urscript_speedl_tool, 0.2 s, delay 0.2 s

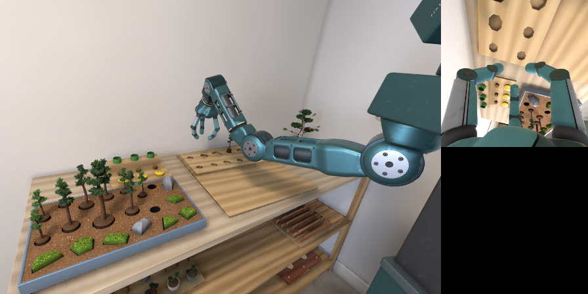R -45 304 876, -8 99 10, 24 12 -96, 46, tips 0 -31 152, 27 16 153, -27 16 152. Base. Camera 477, 4 37 93, 99 -10 0

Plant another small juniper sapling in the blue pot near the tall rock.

speedl(in_tool([0.179, -0.159, 0.021, 0.08, -0.04, 0.02]), a=5)
rq_move(175)
set_thumb([0.000, 0.000, 0.000])
set_index([0.000, 0.000, 0.000])
set_middle([0.000, 0.000, 0.000])
set_base([0.000, 0.000, 0.00])
